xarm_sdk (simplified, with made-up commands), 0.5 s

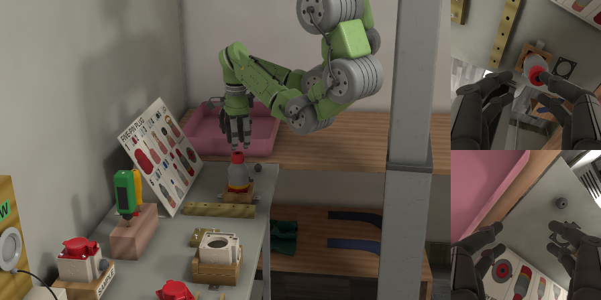R 451 -276 909, 0 0 -100, -77 63 0, 63, tips 19 -39 147, 18 40 146, -18 39 147, -18 -40 147. L 366 -10 980, 1 -1 -100, 48 -88 1, 36, tips 18 26 147, 18 -26 147, -18 -25 147, -18 26 147. Base. Camera -68 1493 1582, 28 -89 -37, -96 -28 -4
right.set_servo_cartesian([451.3, -276.5, 909.3, -179.9, 0.1, -129.3])
right.set_gripper_position(424)
right.move_thumb(18.8, -39.3, 146.7)
right.move_index(18.4, 39.5, 146.5)
right.move_middle(-18.4, 39.4, 146.7)
right.move_ring(-18.4, -39.6, 146.7)
left.set_servo_cartesian([366.3, -9.8, 980.1, 179.5, -0.1, 28.4])
left.set_gripper_position(244)
left.move_thumb(18.4, 25.9, 146.8)
left.move_index(18.4, -26.2, 147.1)
left.move_middle(-18.4, -25.5, 146.9)
left.move_ring(-18.4, 25.9, 146.9)
base.move(0.0, 0.0, 0.0)

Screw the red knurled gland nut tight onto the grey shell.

right.set_servo_cartesian([451.2, -275.9, 909.7, -179.8, 0.1, -129.3])
right.set_gripper_position(422)
right.move_index(18.4, 39.4, 146.5)
right.move_middle(-18.4, 39.7, 146.3)
right.move_ring(-18.4, -39.6, 146.6)
left.set_servo_cartesian([345.5, 76.9, 975.1, 179.8, -0.5, 44.1])
left.set_gripper_position(246)
left.move_thumb(18.3, 26.2, 147.0)
left.move_index(18.4, -27.0, 147.1)
left.move_middle(-18.4, -26.2, 146.8)
left.move_ring(-18.4, 26.4, 147.3)
base.move(-0.1, -0.1, 0.0)
